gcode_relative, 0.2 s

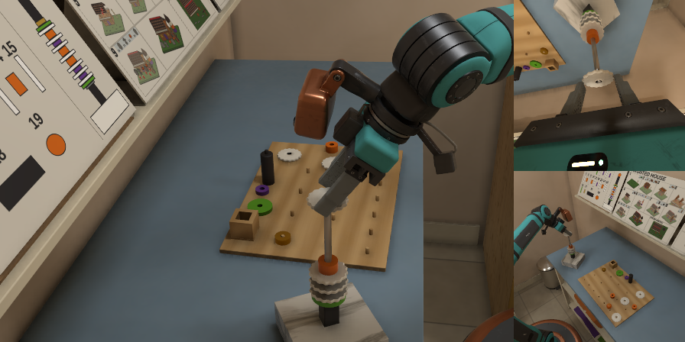R 518 296 1092, 58 3 -82, -5 100 0, 54. Camera 423 1002 1564, 22 -83 -52, -97 -22 -7

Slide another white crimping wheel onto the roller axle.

G91 G1 X-0.1 Y0.3 Z-11.4 A0.0 B0.0 C0.0 S43.9
